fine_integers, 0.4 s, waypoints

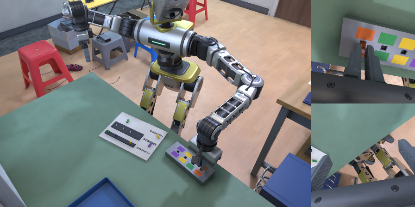R 326 -271 257, 0 0 -100, -68 -74 0, 110. L 507 404 63, 0 1 -100, -29 -96 -1, 7. Base. Camera 1056 518 879, -64 -36 -68, -49 87 -1
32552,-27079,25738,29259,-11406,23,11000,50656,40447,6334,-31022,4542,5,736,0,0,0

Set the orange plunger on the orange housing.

32552,-27078,25736,29258,-11406,23,11000,50677,40515,5507,-31020,4534,-10,0,4,-5,-2
